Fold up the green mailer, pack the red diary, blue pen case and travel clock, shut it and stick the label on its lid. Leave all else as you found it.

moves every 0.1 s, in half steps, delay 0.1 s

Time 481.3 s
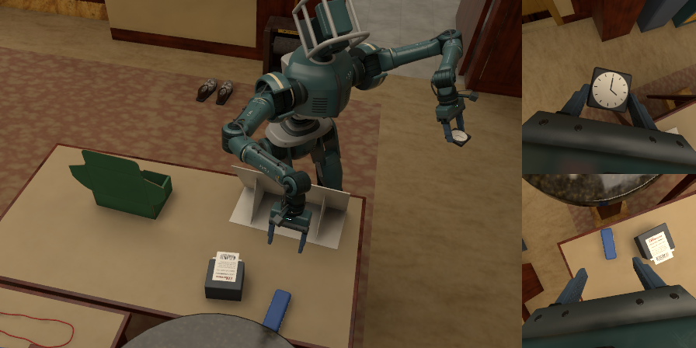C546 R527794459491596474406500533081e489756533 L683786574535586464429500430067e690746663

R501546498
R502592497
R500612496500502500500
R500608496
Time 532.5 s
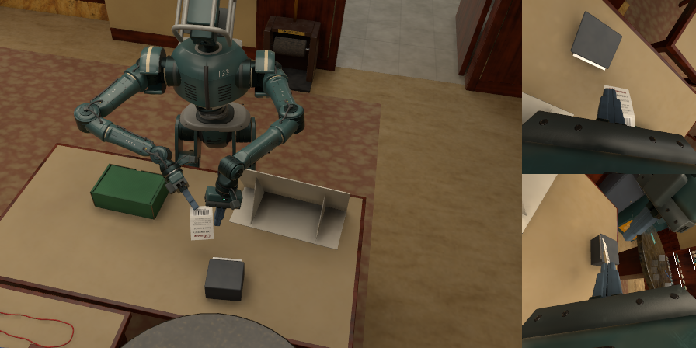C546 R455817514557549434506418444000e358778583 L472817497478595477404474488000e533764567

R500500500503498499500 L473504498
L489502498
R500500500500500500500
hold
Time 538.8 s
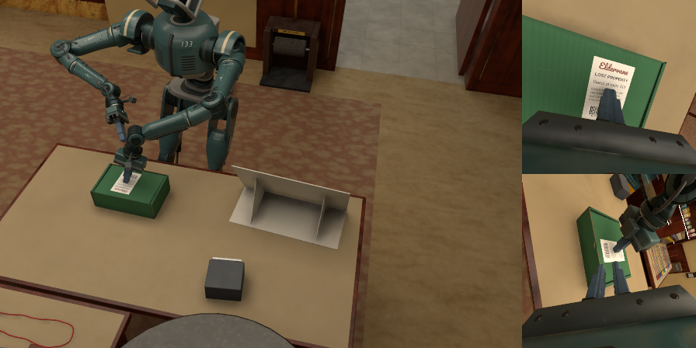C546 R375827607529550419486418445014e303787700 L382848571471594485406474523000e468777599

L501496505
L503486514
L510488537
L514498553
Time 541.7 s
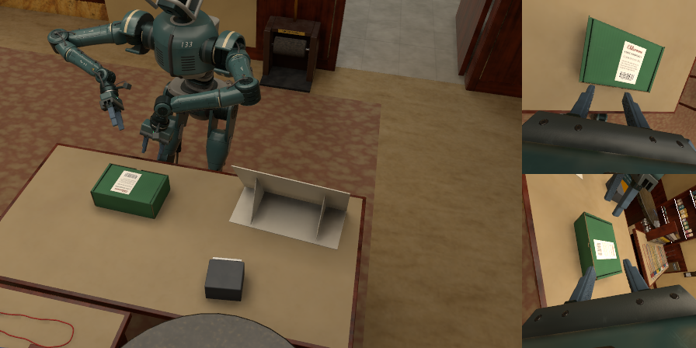C546 R371815613529550419486418445050e300779708 L408821582470595486406474524050e498760600

L500500500
hold
hold
hold
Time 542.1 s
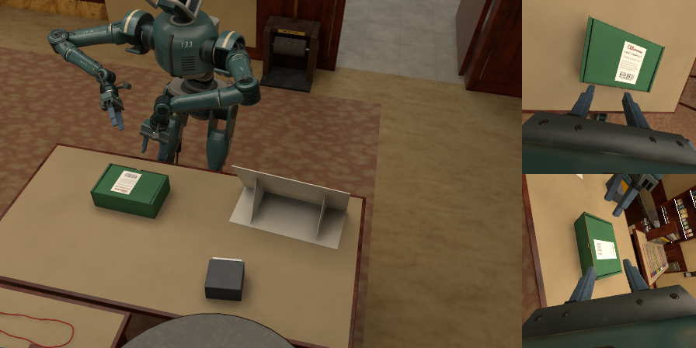C546 R371815613529550419486418445050e300779708 L408821582471595486406474524050e498760600

hold
hold
hold
hold
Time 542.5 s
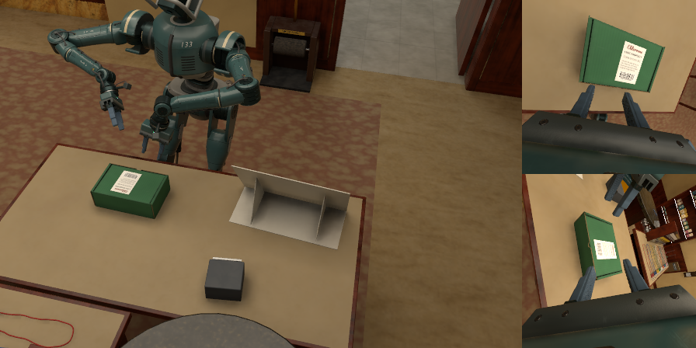C546 R371815613529550419486418445050e300779708 L408821582471595486406474524050e498760600

done
